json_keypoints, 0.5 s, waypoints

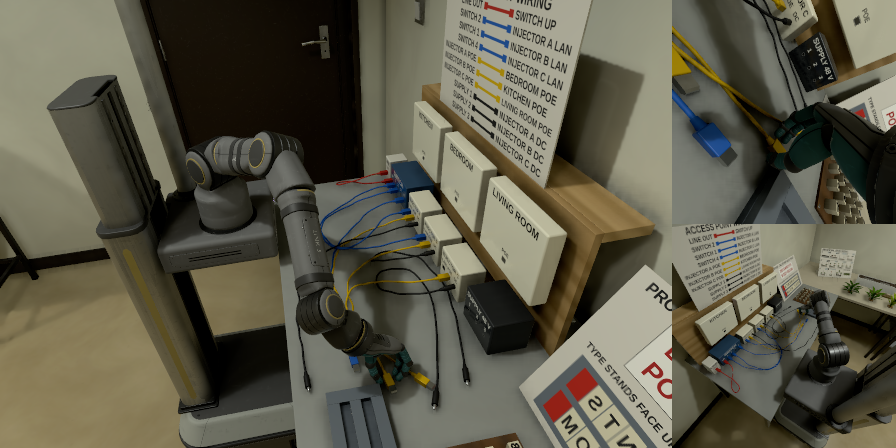R 358 -480 764, 3 -22 -98, 99 13 0, 23, tips 12 21 104, 20 56 105, 6 57 105. Base. Camera 231 -940 1455, 9 81 -58, 98 -16 -7
{"arm": {"points": [354.1, -453.7, 880.8, 336.7, -482.6, 763.7, 379.0, -476.9, 763.8], "thumb": [12.4, 21.4, 104.4], "index": [20.2, 56.4, 104.8], "middle": [5.5, 56.9, 104.9]}, "base": [0.0, 0.0, 0.000]}

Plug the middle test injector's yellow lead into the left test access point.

{"arm": {"points": [354.0, -453.9, 880.4, 342.4, -482.1, 763.3, 372.9, -478.0, 763.3], "thumb": [12.5, 28.3, 104.4], "index": [20.3, 51.3, 104.9], "middle": [5.5, 49.5, 105.0]}, "base": [0.1, 0.0, 0.000]}
